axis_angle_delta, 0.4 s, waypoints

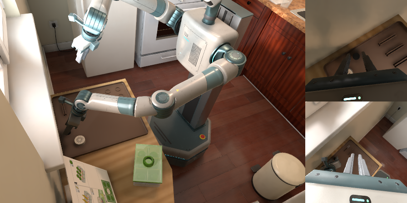R 707 -121 364, 18 -39 -90, -90 -44 1, 17. L 867 -17 44, 37 -24 -90, -54 -84 0, 46. Base. Camera 945 699 1041, -43 -50 -75, -83 55 11

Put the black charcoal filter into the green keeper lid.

right position: 0.0 0.0 0.0
left position: 0.2 -0.1 -0.3; rotation: 0.06 0.99 -0.11 0.1
base: 0.0 0.0 0.0
